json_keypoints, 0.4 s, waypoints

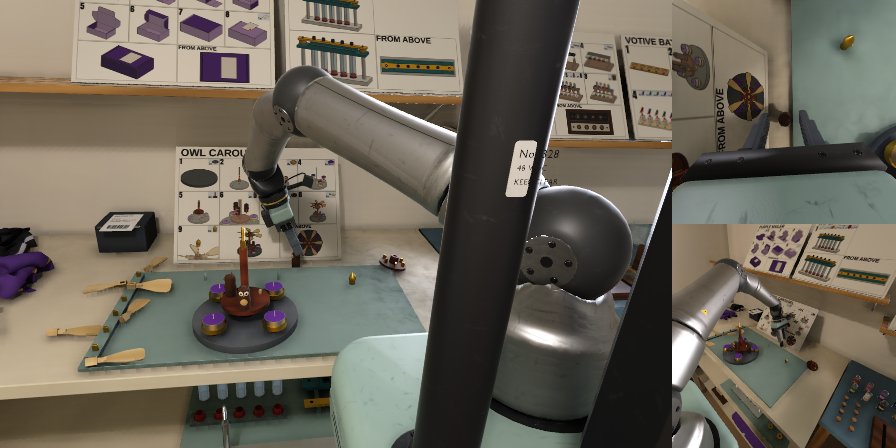R 647 217 861, 2 -37 -93, -100 -5 0, 42. Camera -304 291 1295, 92 -17 -36, -16 -99 4
{"arm": {"points": [644.8, 261.5, 972.7, 678.1, 218.1, 861.5, 615.8, 215.0, 861.5]}}

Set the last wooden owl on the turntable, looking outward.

{"arm": {"points": [645.0, 261.6, 936.3, 678.3, 218.2, 825.1, 616.0, 215.1, 825.1]}}
